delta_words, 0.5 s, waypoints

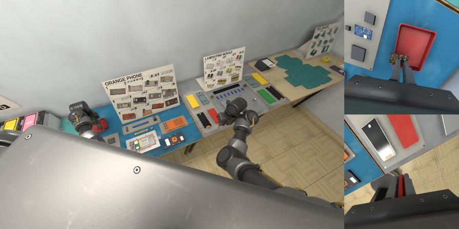R 328 700 343, 0 100 0, 99 0 11, 16. L -540 779 382, 0 100 -1, -52 1 85, 9. Base. Camera 841, 0 86 51, 100 0 0

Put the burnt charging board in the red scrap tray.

R right 0 close 15 L left 4 up 1 away 16 tipaway 0 close 2 B500500500
